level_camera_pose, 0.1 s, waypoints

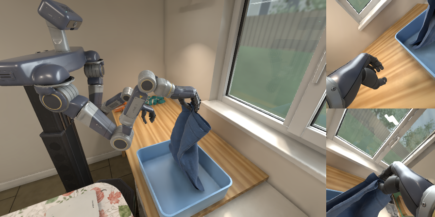R 129 300 582, 44 89 8, 88 -45 16, 0, tips 14 37 125, 22 51 126, 5 52 127, -13 47 122, -28 49 109. L -96 539 850, 0 100 0, -91 0 -41, 25, tips 15 -27 125, 21 -67 125, 4 -67 125, -13 -67 122, -28 -70 109. Base. Camera 1542, 0 46 89, 100 0 0
R532575396544589508588455516000t500500500i500500500m500500500r500500500l500500500 L476635462500600500409500459025t500500500i500500500m500500500r500500500l500500500 B500500500

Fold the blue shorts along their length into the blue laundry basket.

R532575396545589508588455517000t505531485i497480491m500490495 L476635463500600500409500459025
